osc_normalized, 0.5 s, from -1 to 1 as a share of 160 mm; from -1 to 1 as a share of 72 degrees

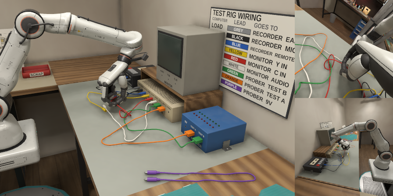R 528 -123 40, 5 -13 -99, -99 -15 -3, 0, tips 25 58 155, 27 74 157, 9 64 89, -14 61 80, -31 59 72. Base. Camera 223 -1093 519, 39 83 -40, 90 -43 0

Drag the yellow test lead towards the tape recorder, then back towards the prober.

[-0.008, -0.066, 0.006, 0.000, -0.003, 0.002, 0.99, 0.000, 0.000, 0.000, 0.000, 0.000, 0.000, 0.000, 0.000, 0.000, 0.000, 0.000, 0.000, 0.000, 0.000, 0.000, 0.000, 0.000, 0.000]
